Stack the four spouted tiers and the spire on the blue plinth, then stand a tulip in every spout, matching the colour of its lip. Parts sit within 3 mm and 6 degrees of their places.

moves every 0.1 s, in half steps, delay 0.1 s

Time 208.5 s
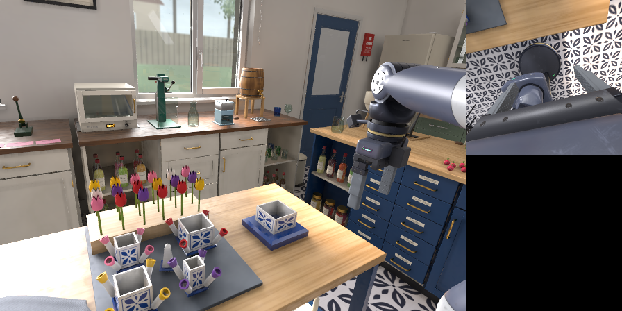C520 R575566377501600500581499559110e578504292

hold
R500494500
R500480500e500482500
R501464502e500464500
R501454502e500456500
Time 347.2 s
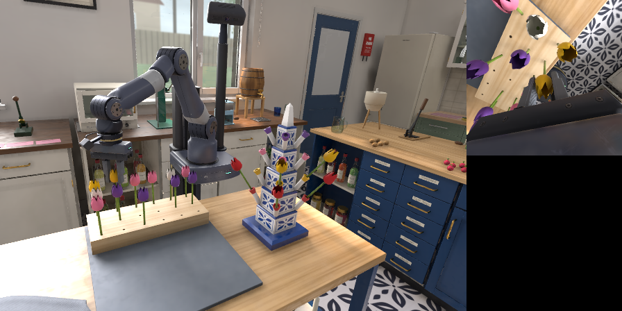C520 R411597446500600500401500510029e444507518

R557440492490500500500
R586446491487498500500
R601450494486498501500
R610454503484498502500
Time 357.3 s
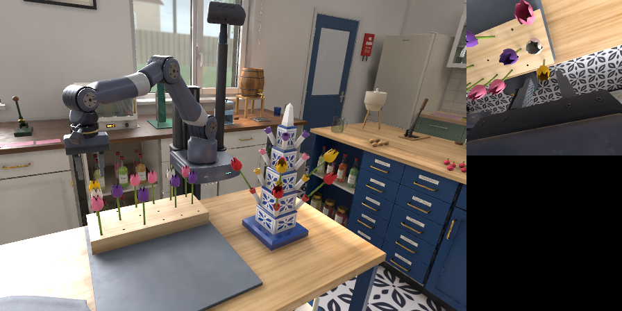C520 R398592438500600500413500450045e437515511

hold
hold
R501514504
R502530509
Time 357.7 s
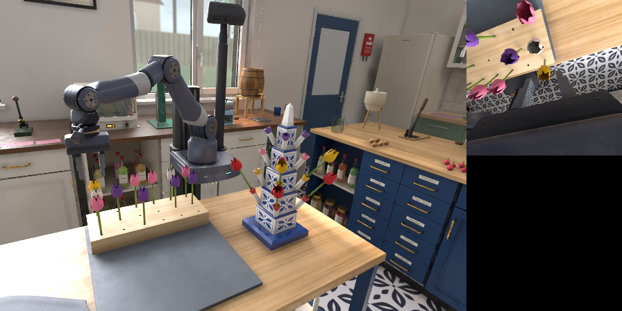C520 R398592438500600500413500450045e437515512

R500544507
R501550504
R501546502
R501532502
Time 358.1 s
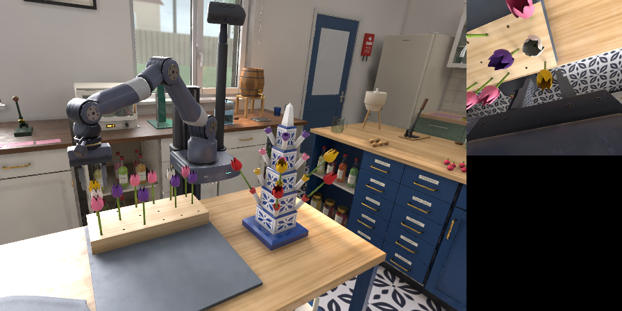C520 R398602439500600500413500450045e437516511

R501516502
hold
hold
R501498502500500500482
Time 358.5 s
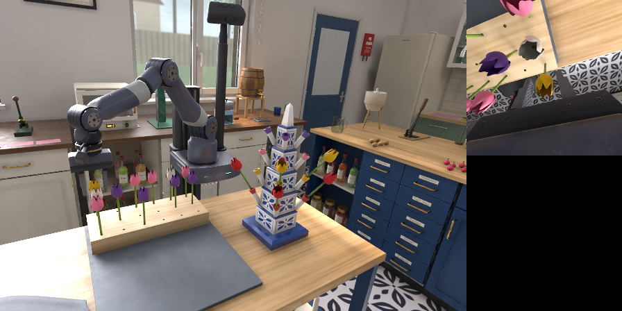C520 R398605439500600500413500450045e436518510

hold
hold
hold
hold
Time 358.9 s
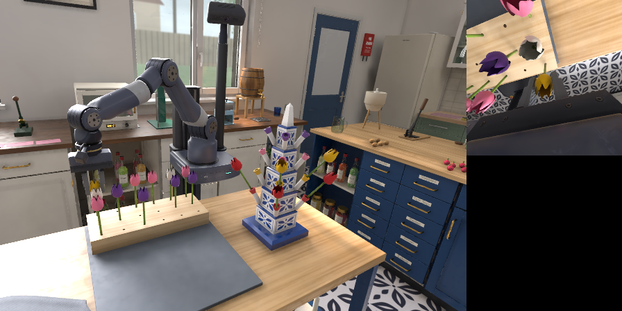C520 R398605439500600500413500450029e436518510

hold
R501478502
R501456502
R501438502
R504430505
